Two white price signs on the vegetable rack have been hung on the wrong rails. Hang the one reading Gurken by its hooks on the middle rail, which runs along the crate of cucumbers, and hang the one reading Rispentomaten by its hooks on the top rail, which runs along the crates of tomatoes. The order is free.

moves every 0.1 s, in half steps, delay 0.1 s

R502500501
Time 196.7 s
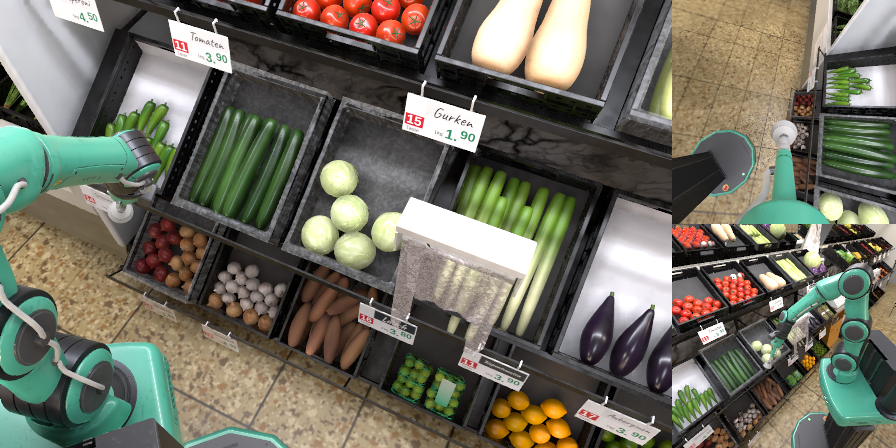C554 R394701405458586529522479595040e408591327

R502502501
R502508501e500508500
R500518500e498518499
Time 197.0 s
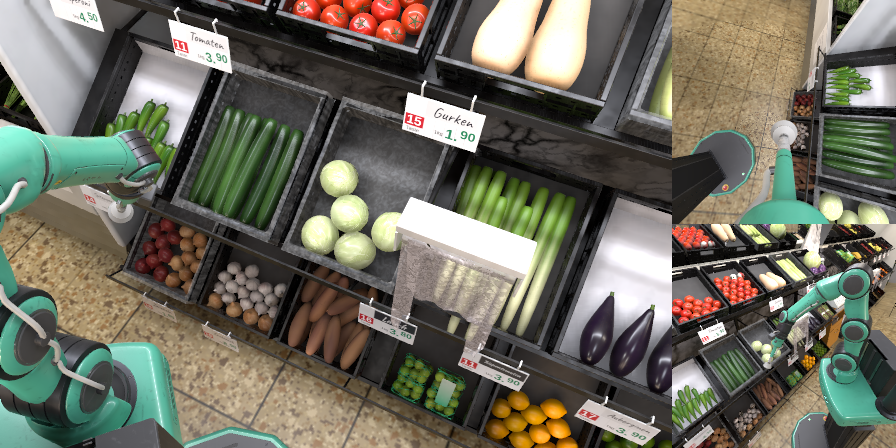C554 R394701406458586529522479595040e408591327

R501528498e500530497
R503534500e500538497
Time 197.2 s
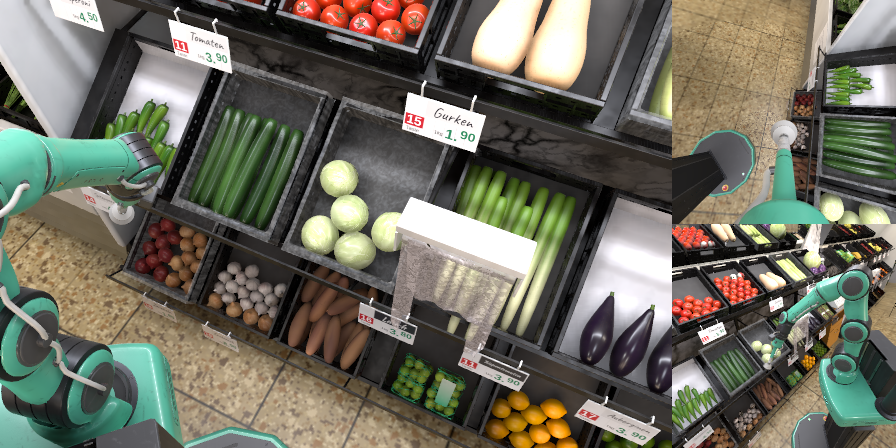C554 R394703406458586529522479595040e408593327

R502542501e500544500
R502550501e501546506
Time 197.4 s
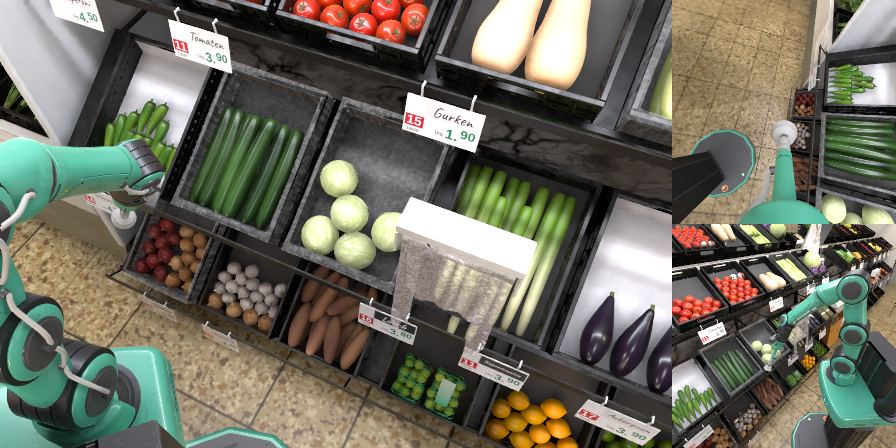C554 R394707405458586529522479595040e408597327

R502556501e501546508
R502552501e501546506
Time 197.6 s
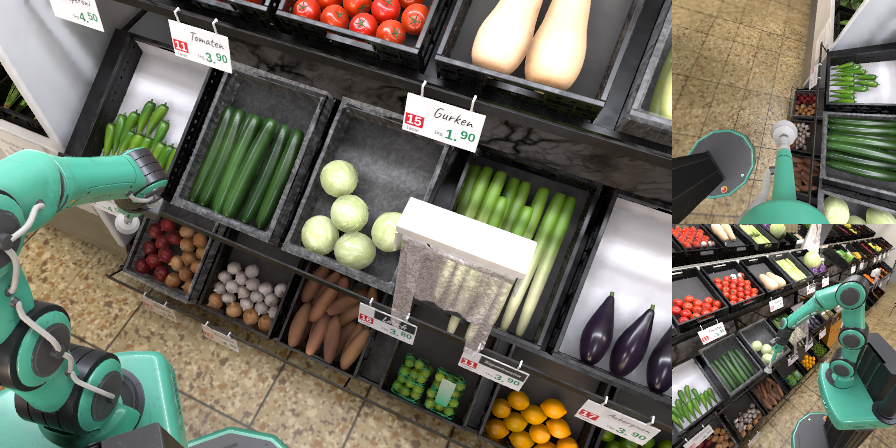C554 R394712406458586529522479595040e408602327

R500546500e500544500
R500542500e500544500
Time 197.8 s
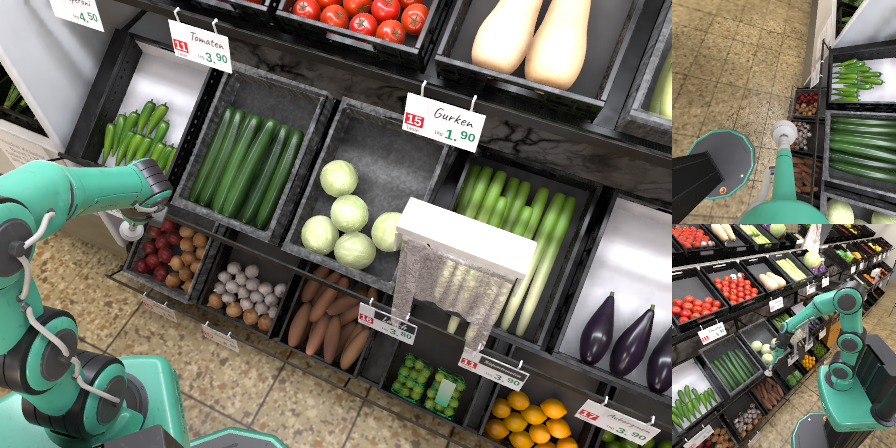C554 R394718406458586529522479595040e408606328

R501542498e500544500
R503542500e501544498
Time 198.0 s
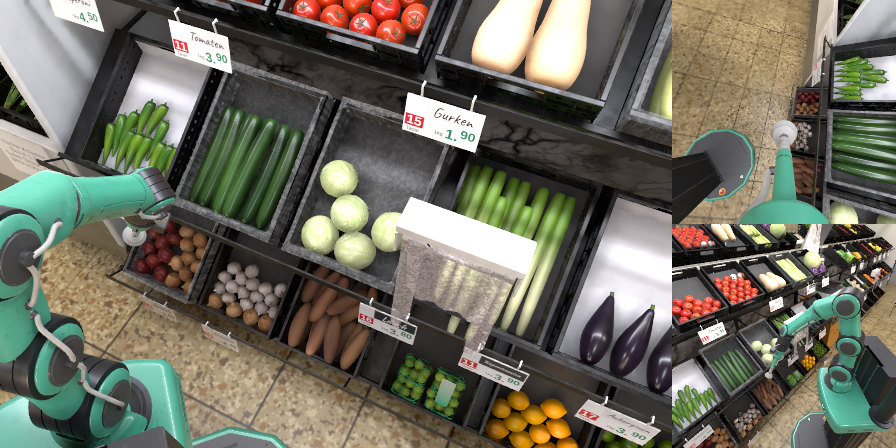C554 R394722406458586529522479595040e408611328

R502542501e500544500
R502542501e500544500
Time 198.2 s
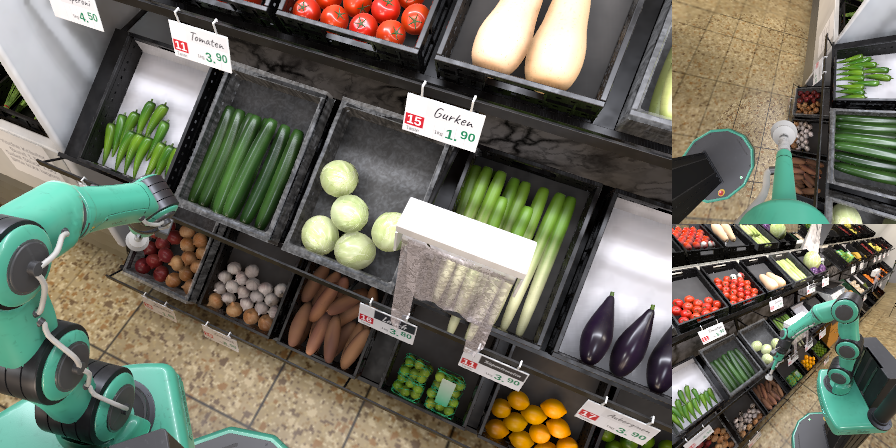C554 R394727405458586529522479595040e408615328

R500544500e500544500
R501542498e500544497
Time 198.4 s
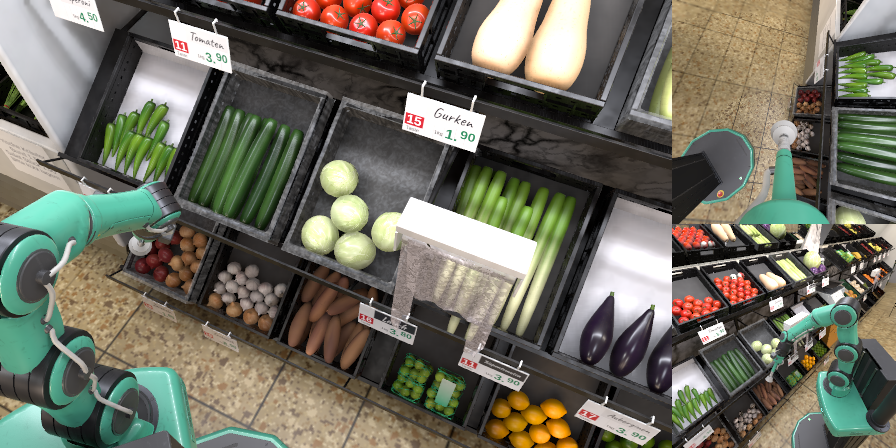C554 R394731406458586529522479595040e408620328

R500544500e500544500
R502542501e500544500
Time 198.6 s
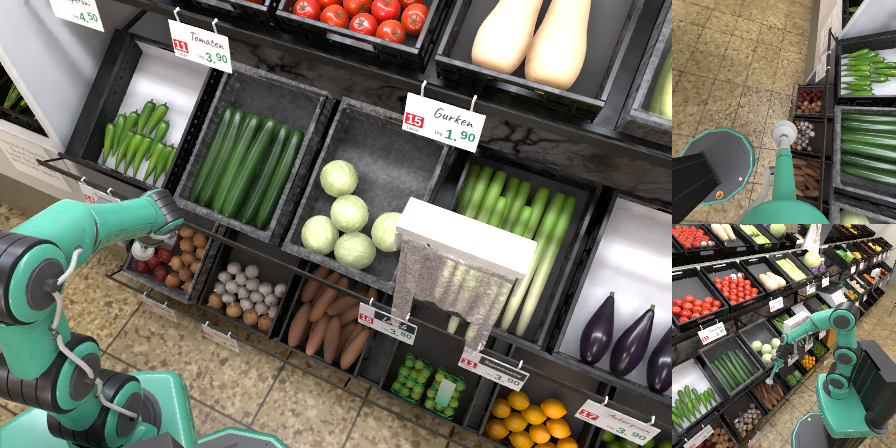C554 R394736405458586529522479595040e408625328

R502544501e500544500
R502544501e500544500
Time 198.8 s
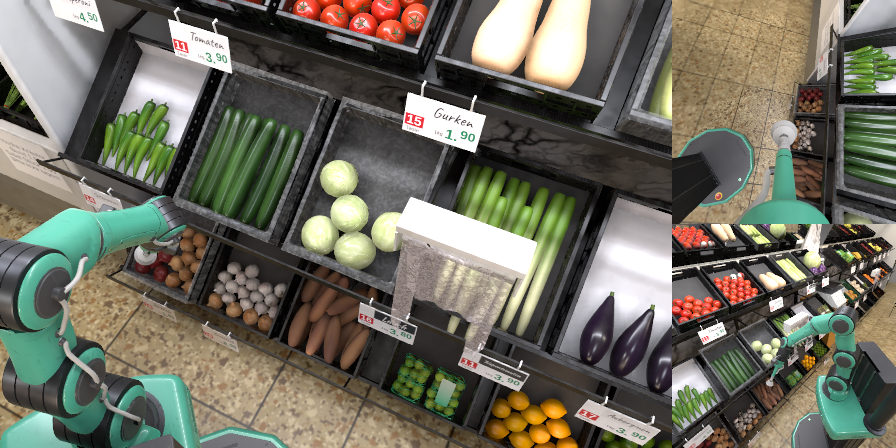C554 R394741405458586529522479595040e408629328

R503544500e500544500
R501544498e500544500
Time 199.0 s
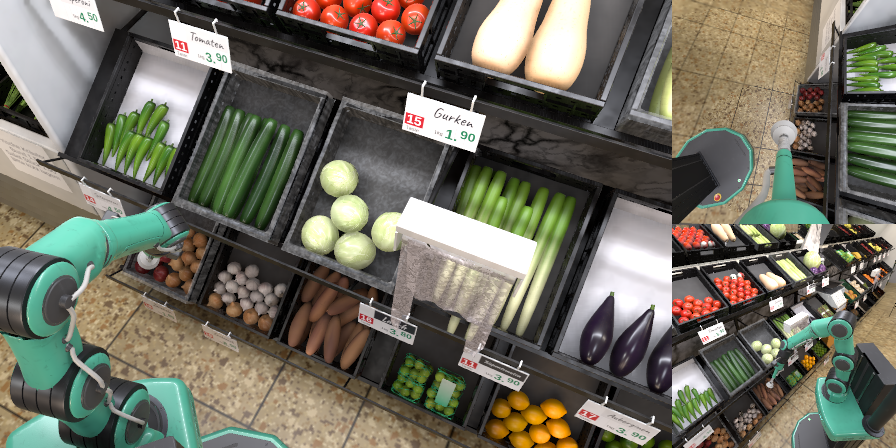C554 R394745406458586529522479595040e408634328

R500542500e500544500
R500542500e500542500
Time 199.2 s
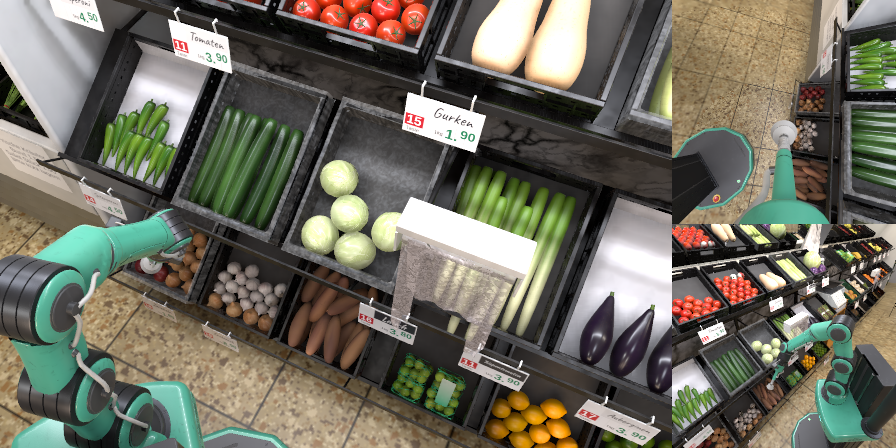C554 R394750405458586529522479595040e408638328

R502540501e500542500
R502540501e500542500
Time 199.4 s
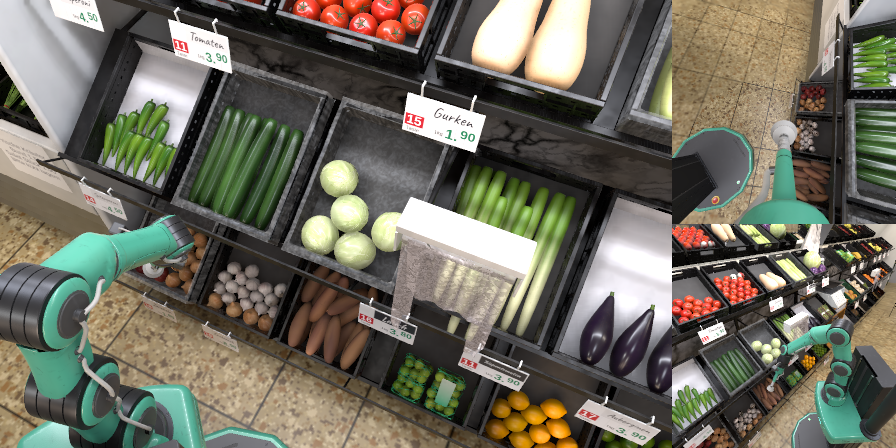C554 R394754405458586529522479595040e408643328

R502542501e500542500
R502540501e500542500
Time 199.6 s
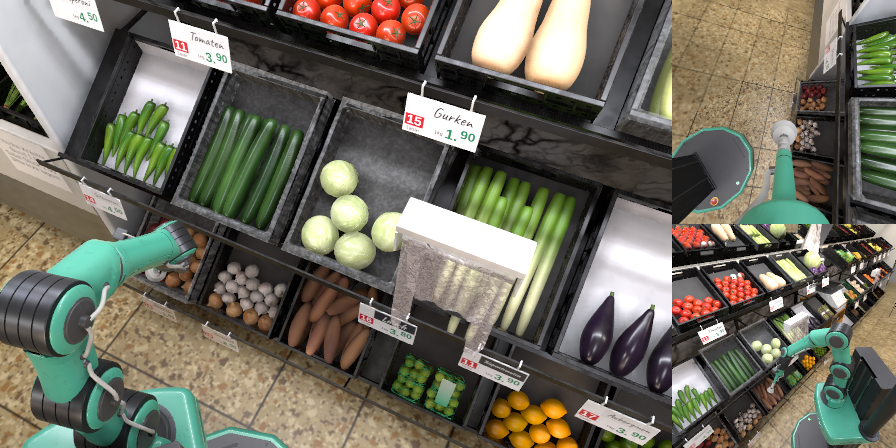C554 R394758406458586529522479595040e408647328

R501542498e500542500
R502538501e500542497
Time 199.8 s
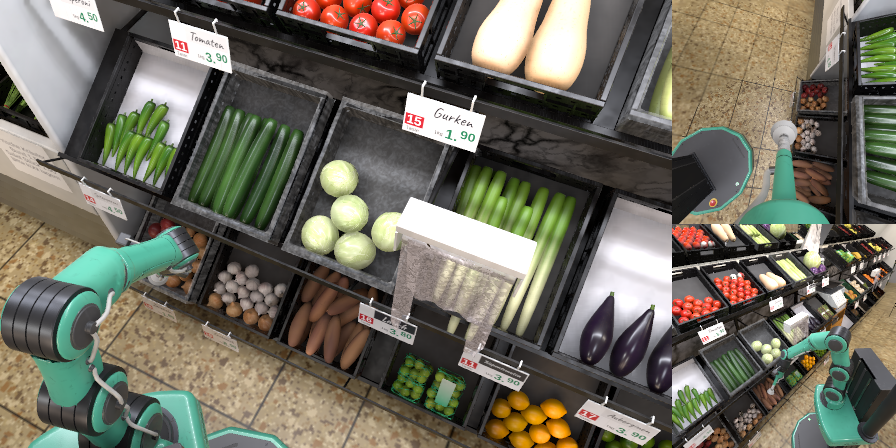C554 R394763406458586529522479595040e408652328

R500532500e499542492
R502520501e497532490
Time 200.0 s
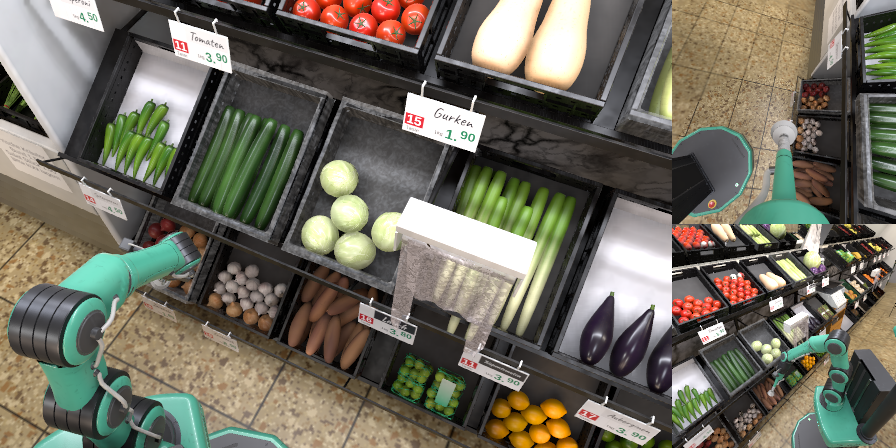C554 R394767405458586529522479595040e408656328

R503510500e499516494
hold
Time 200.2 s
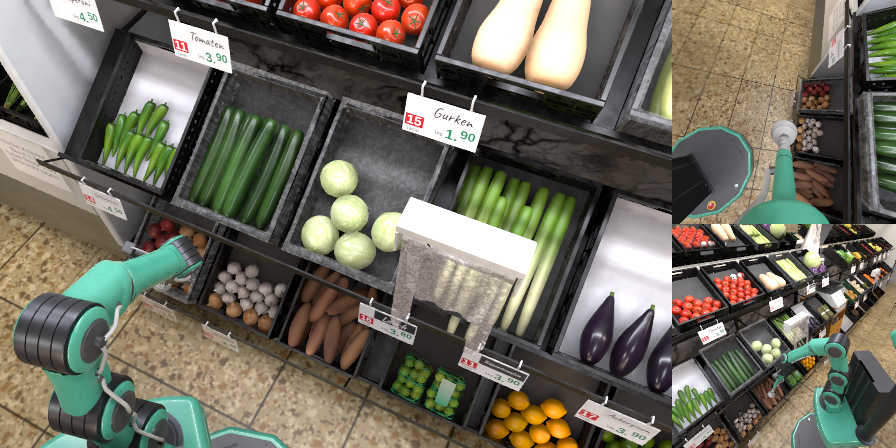C554 R394770405458586529522479595040e408660327

hold
R500502500
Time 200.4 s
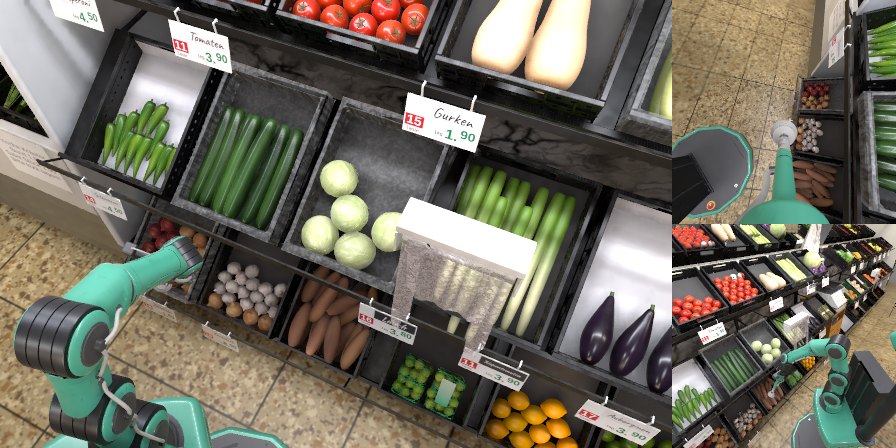C554 R394770405458586529522479595040e408660326

hold
hold
R520496500502506494500
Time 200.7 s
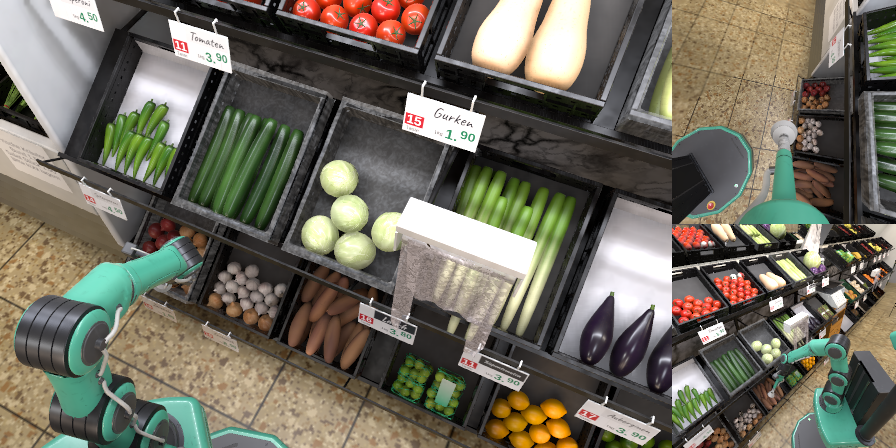C554 R394770405458586529522479595040e408660326

R540490499505512486500
R562486496508518481500
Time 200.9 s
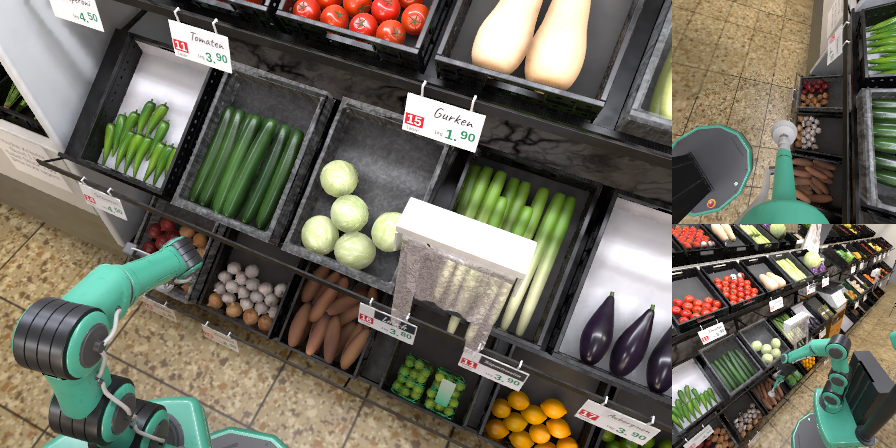C554 R396769406461587531524477594040e407660325

R578486495509524477500
R592490492509528474500
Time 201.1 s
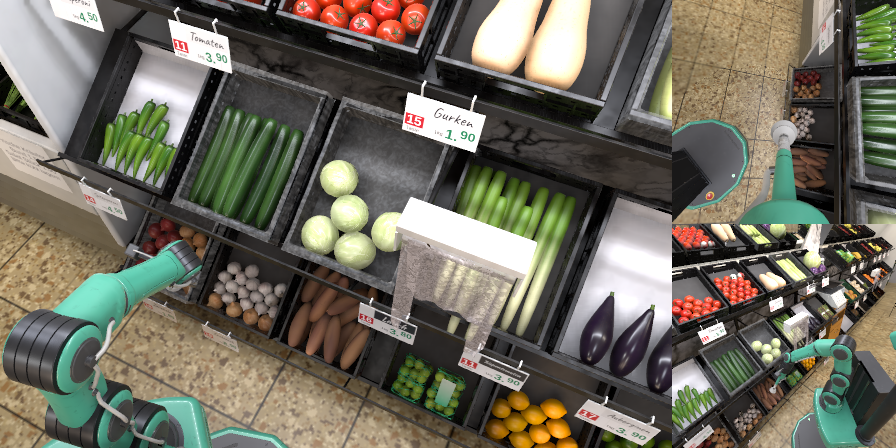C554 R403768405470588536529473592040e406659321

R599492493509530474500
R604496489509530474500
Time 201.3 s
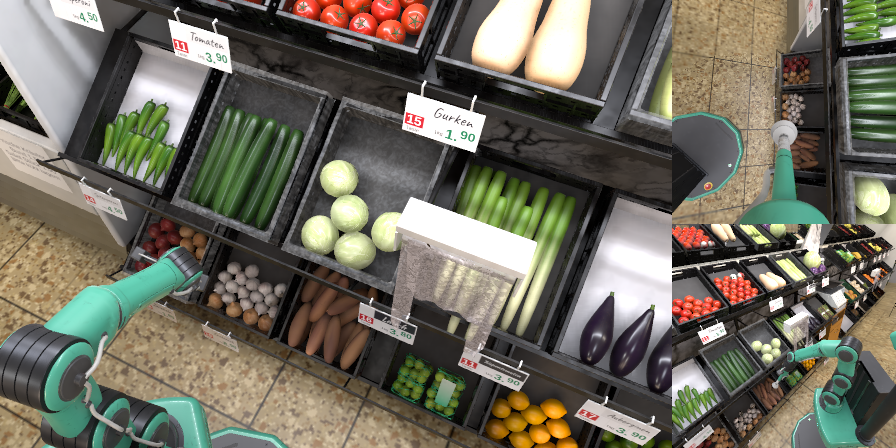C554 R413767404482589541535467588040e405659316

R608500487509530474500
R611504484508530476500
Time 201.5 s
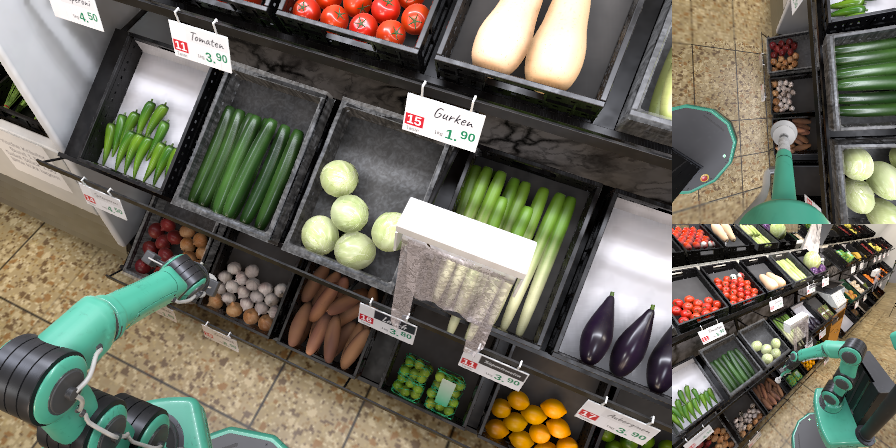C554 R423766402494589545541461582040e403659312

R613506480508532476500
R612508478505530476500
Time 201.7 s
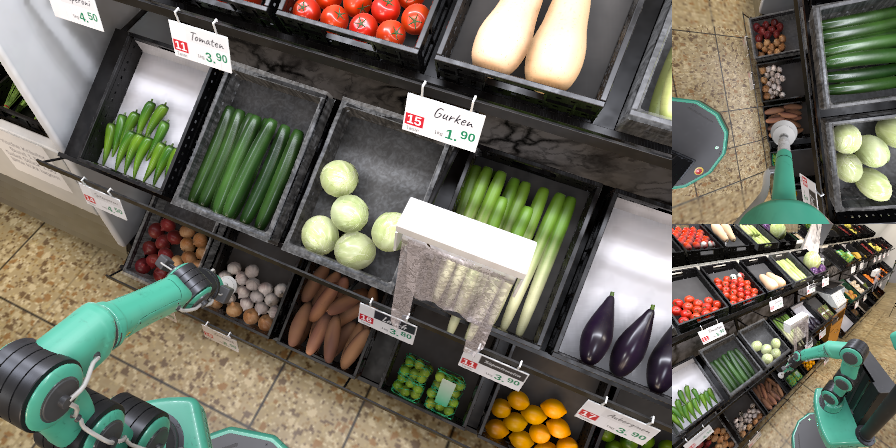C554 R435767400506588548546455576040e402659311

R614510476505530476500
R614514471505528479500
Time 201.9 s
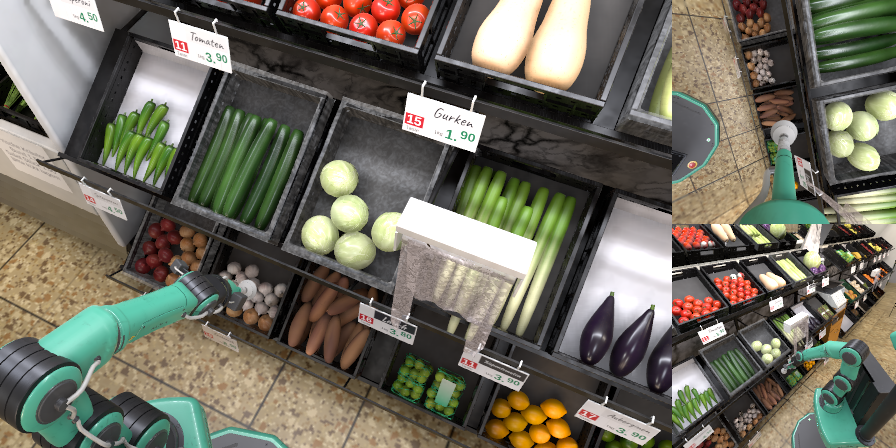C554 R446767398518586548550450570040e402659311

R612518468506528482500
R611520466504526484500
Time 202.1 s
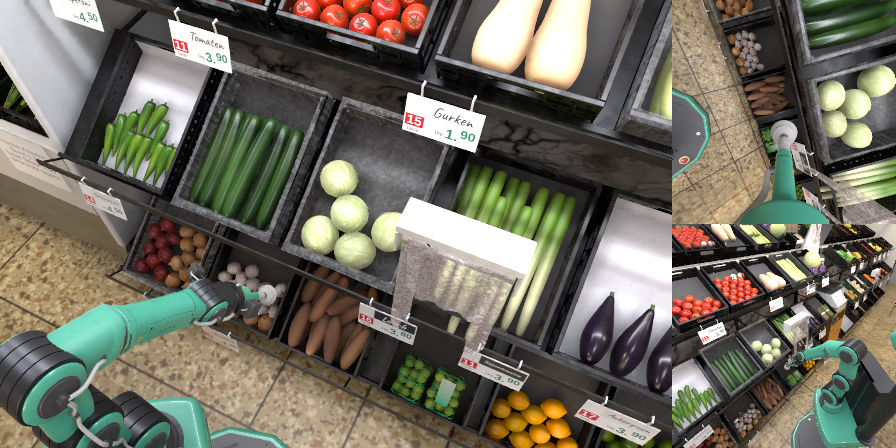C554 R457768395529583548553445564040e403659313

R605520467504524484500
R591520469503520485500
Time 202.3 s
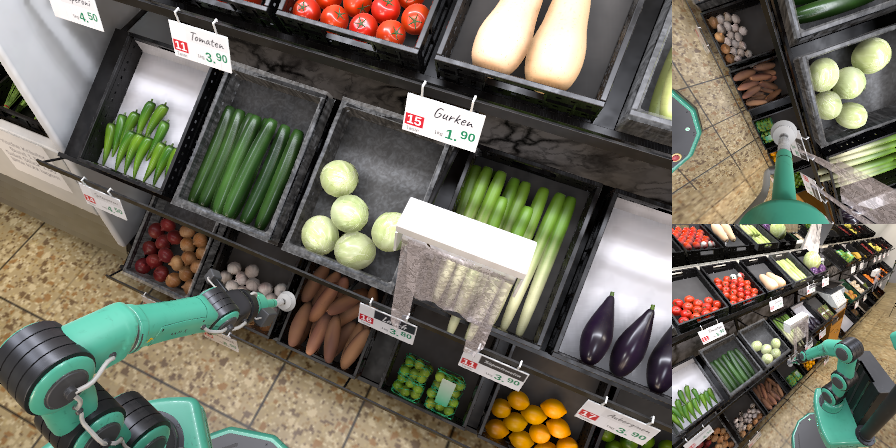C554 R468770392537580546556441558040e405659316

R574518472504514491500
R565518475505512494500
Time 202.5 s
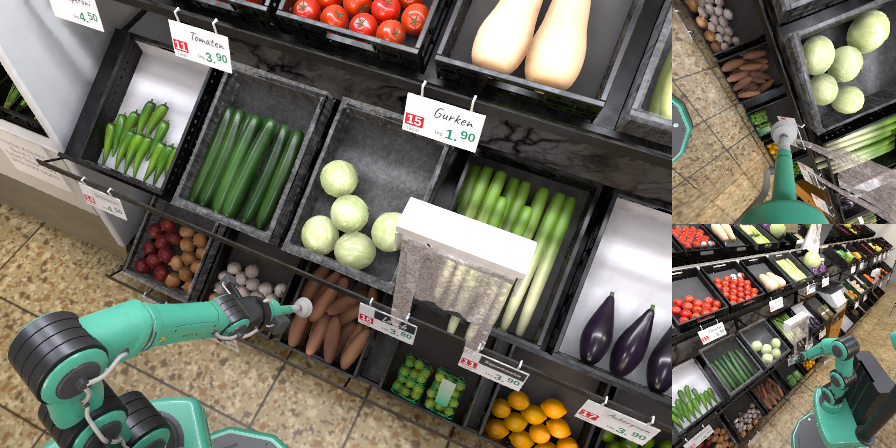C554 R476772389544578544557437554040e408660319

R565518475505512494500
R581524470506514492500
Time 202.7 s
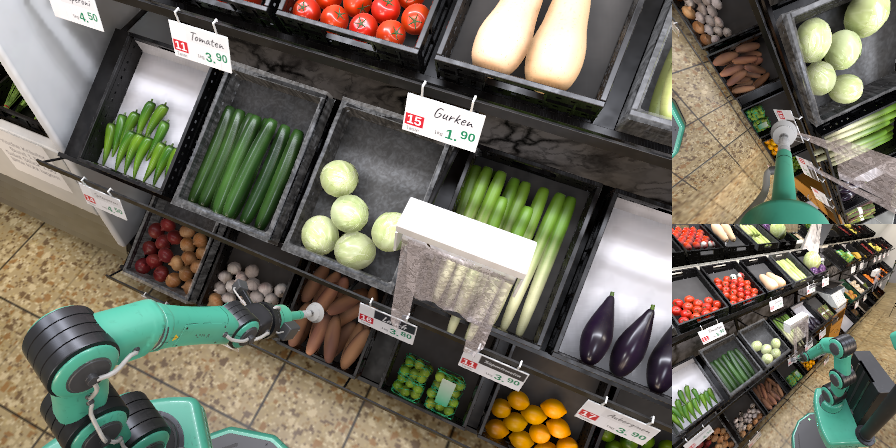C554 R483774386547576544558435550040e411661322

R599530465509518491500
R606538463510518493500
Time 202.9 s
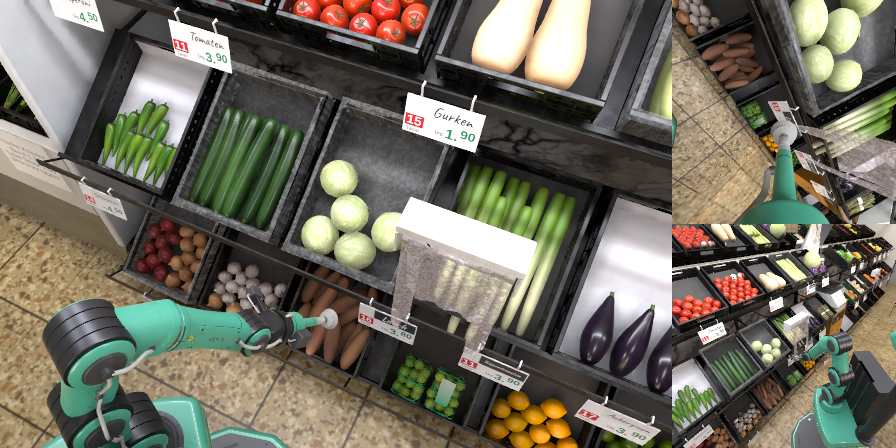C554 R491776383552574543558433546040e416662325

R605538464512518494500
R602540465515516493500
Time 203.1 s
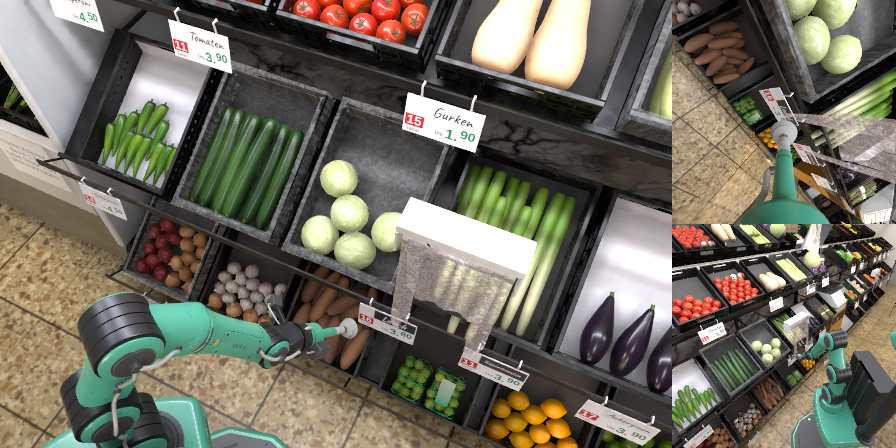C554 R502781379556571543560430539040e424664328

R600542464516516494500
R600544464516514494500
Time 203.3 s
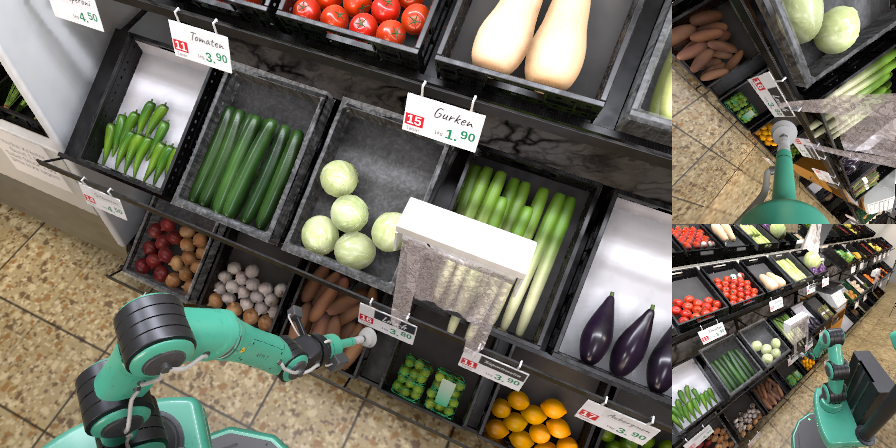C554 R513785376559568543560427532040e434668330

R599544465519514494500
R598546467520512492500
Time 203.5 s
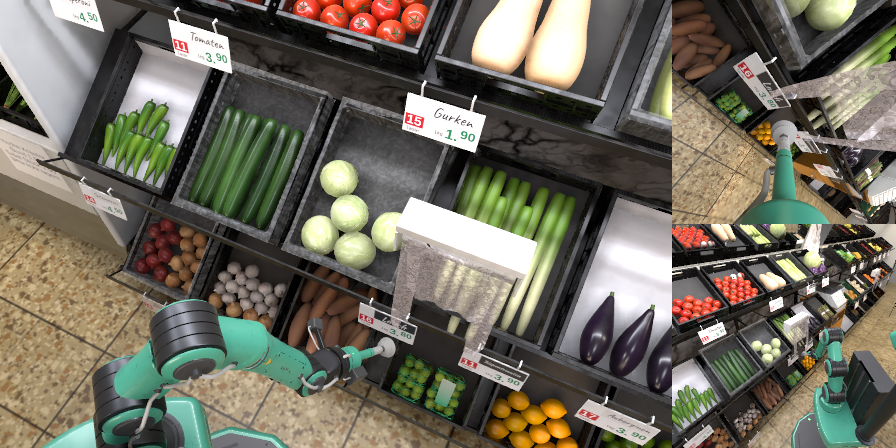C554 R523790372562564545561424524040e444673330

R596546466522512494500
R597544464523510492500
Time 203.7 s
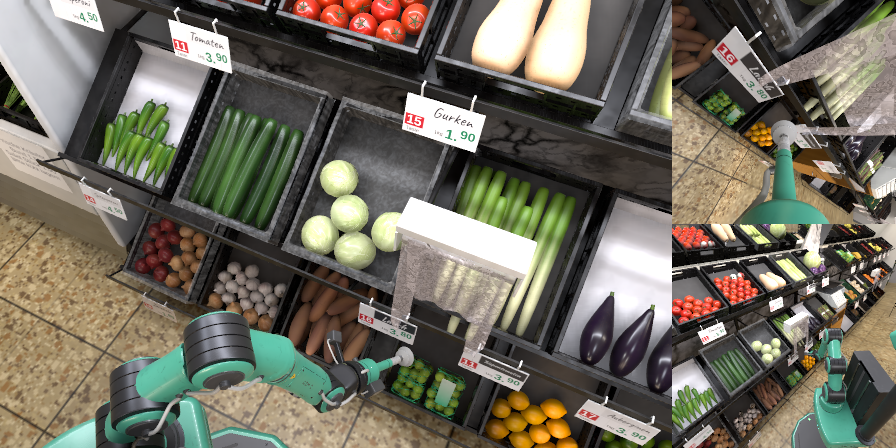C554 R533795368566559547560421516040e453680329

R597542464524508490500
R597542464525508489500
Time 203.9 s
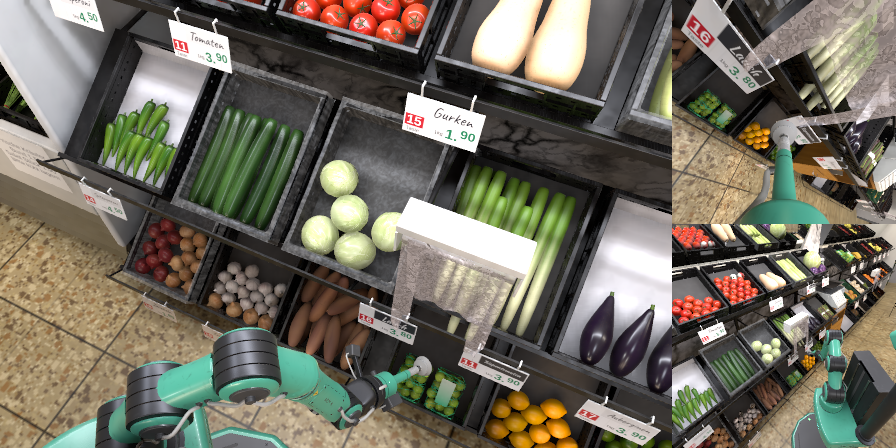C554 R544799364569554549558419507040e462688326

R599540465527506487500
R596536466527504487500
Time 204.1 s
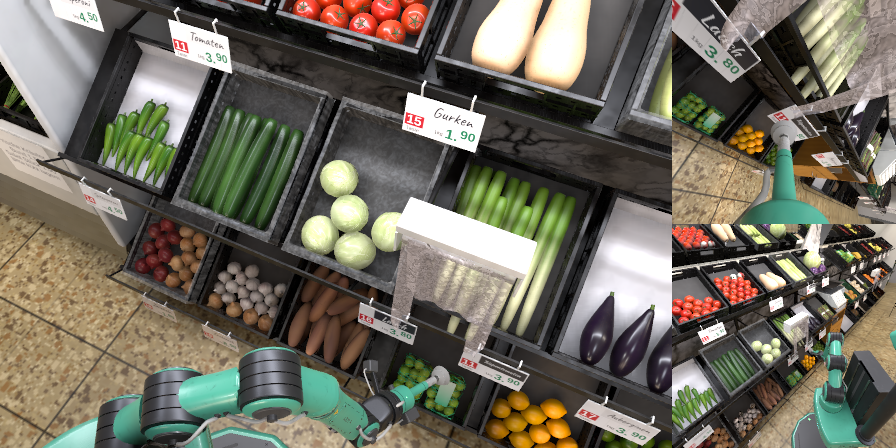C554 R554804360572546552555417498040e470697323

R588530470525504486500
R570518479521502485500
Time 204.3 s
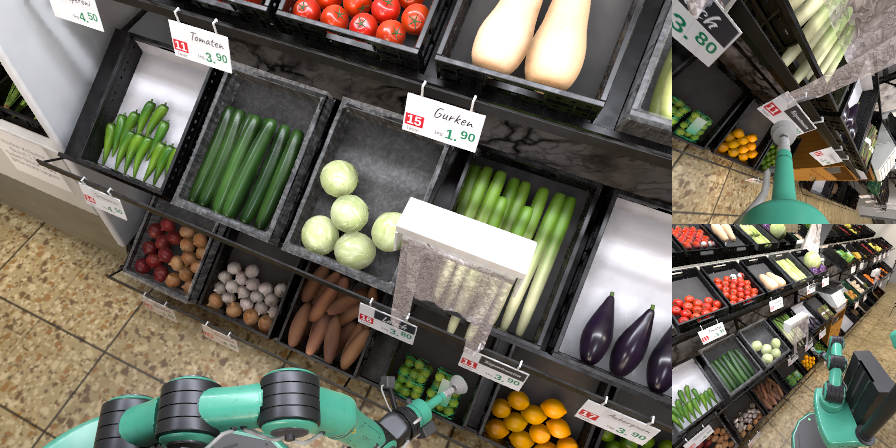C554 R564808356574538556551415489040e476708319

R547510487515502489500
R524502495
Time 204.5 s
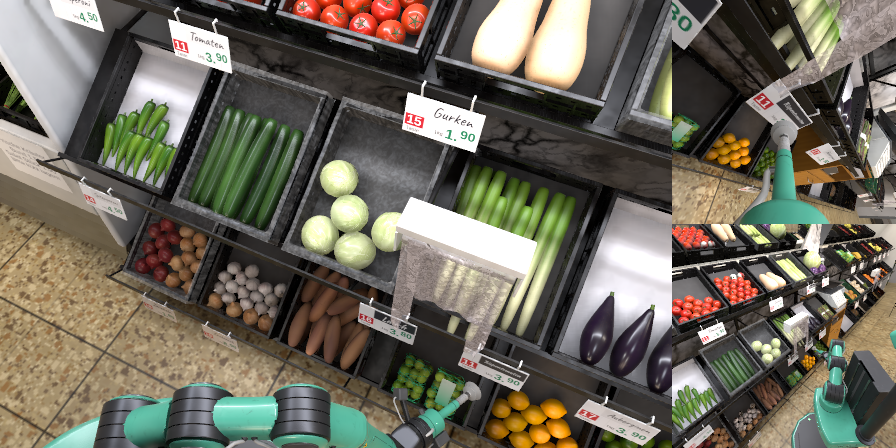C554 R571810354576530558547413483040e479718316

hold
hold
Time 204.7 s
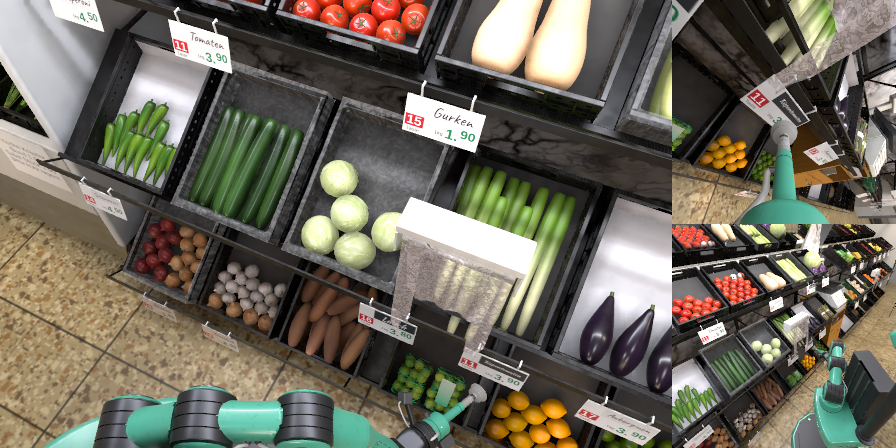C554 R573810354576528558546413481040e481721315

hold
hold
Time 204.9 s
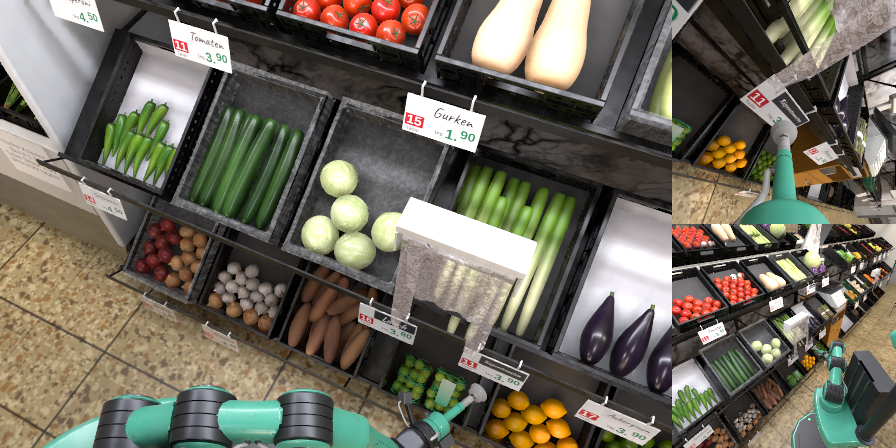C554 R573810354577528558546413481040e481722315

hold
R499496502
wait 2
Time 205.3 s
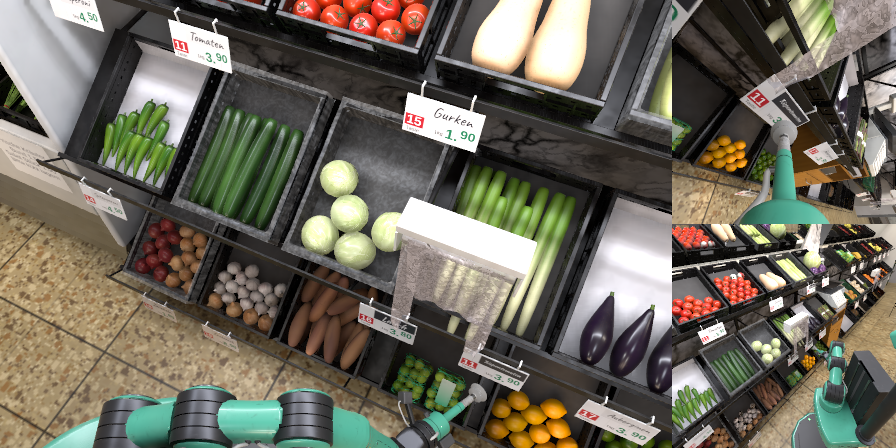C554 R573810354577528558546413481040e481721315

hold
R500500510501492498460
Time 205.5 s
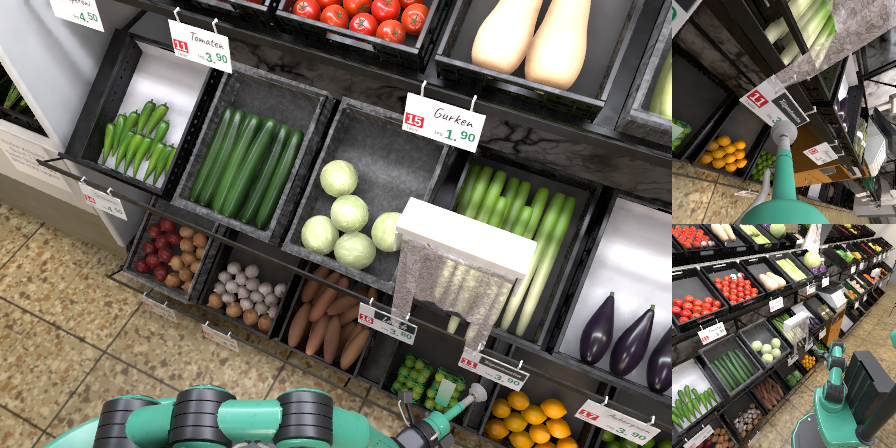C554 R573810354577528558546413481040e480721315

R506504519502486497500
R510506524504482495500
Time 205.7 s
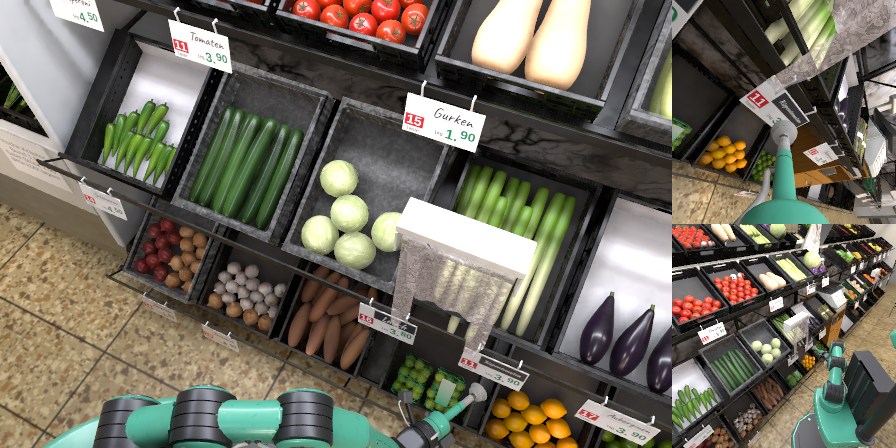C554 R573810355576528559546413482040e481722315

R510506527504480495500
R509508529504478495500
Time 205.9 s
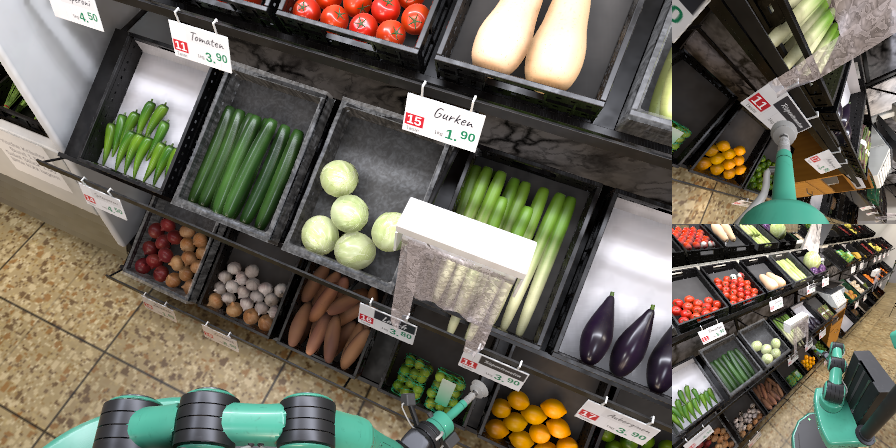C554 R574811357572526564546413484000e482726314

R511508530504478495500
R509508529505478496500
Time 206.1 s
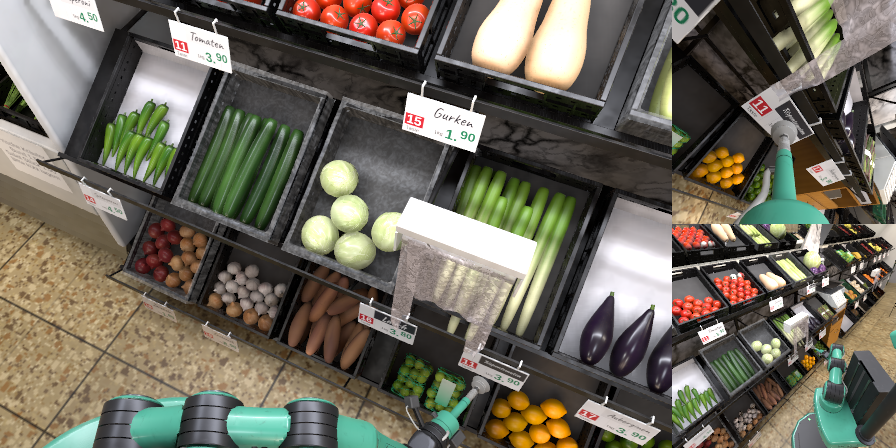C554 R576812360567524570545412486000e483730314

R509506529505478496500
R511506530505482496500
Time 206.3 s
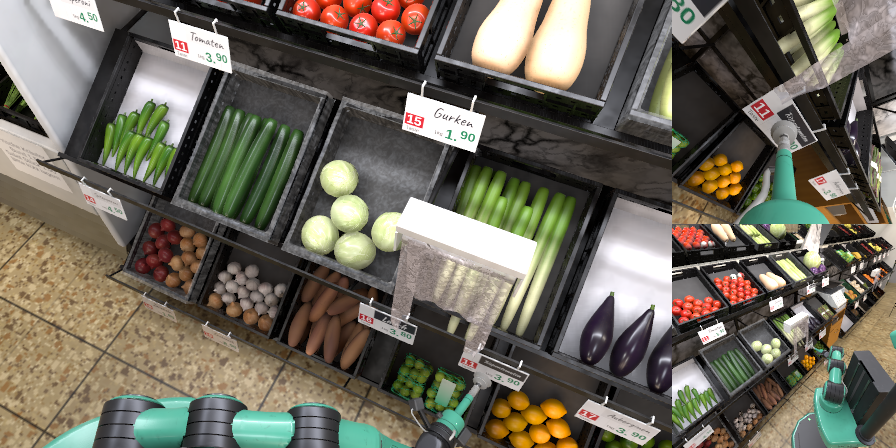C554 R577813363562522575545412488000e483736313

R512504531505486496500
R511504530505490496500
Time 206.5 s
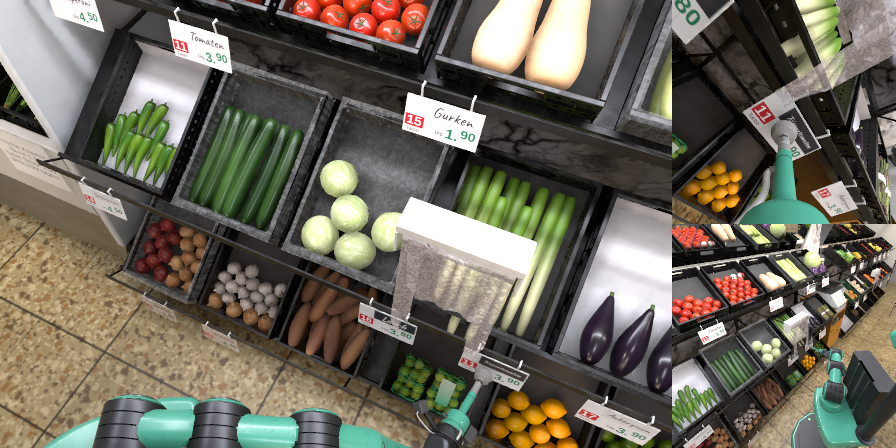C554 R578814366557520580545411490000e483743313

R507502525502494497500
R504500515
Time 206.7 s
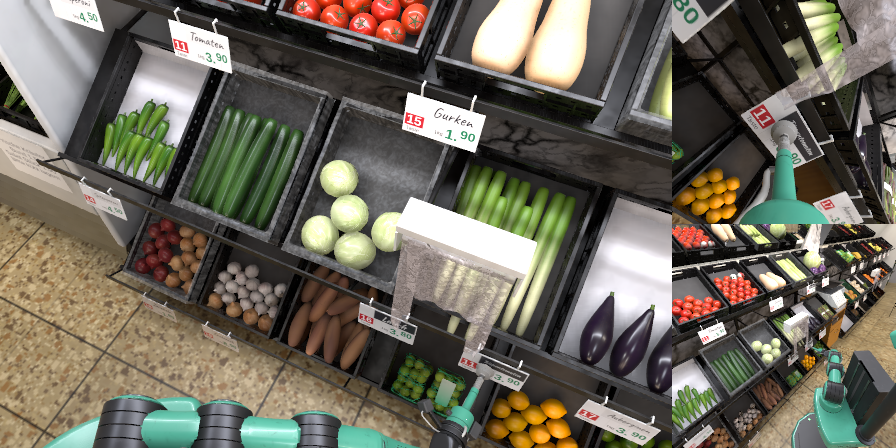C554 R580814369553518583544411490000e483749314

R501494508501500498500
R502484504
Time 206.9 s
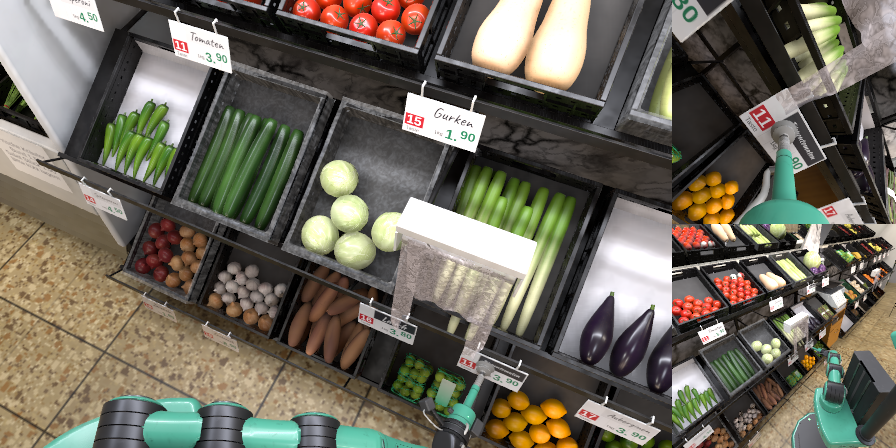C554 R580814370552517584544411491000e483752315

R503474502497504500500
R502466497496508502500
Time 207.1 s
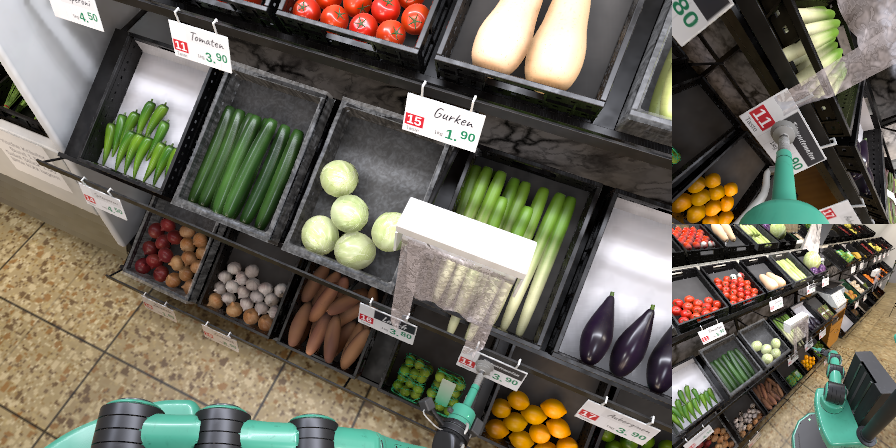C554 R579813370551517584544411491000e483751315

R497466490494510505500
R489478477490516507500
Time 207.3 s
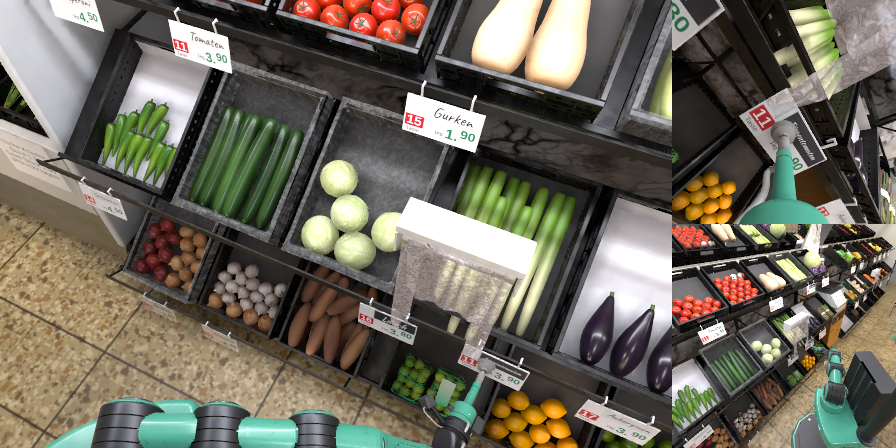C554 R580809370553518583544411491000e484745315

R484488464486522509500
R479496458485526511500
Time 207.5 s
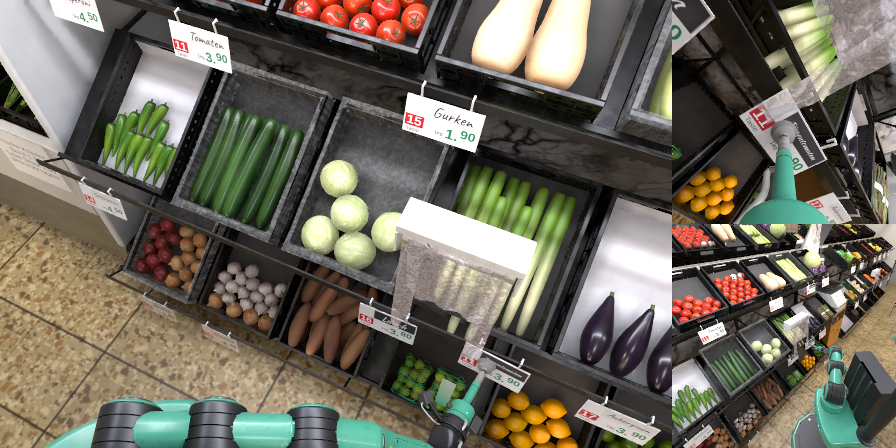C554 R579806368557522579546412491000e484735315

R480498459486524512500
R485500467490520510500
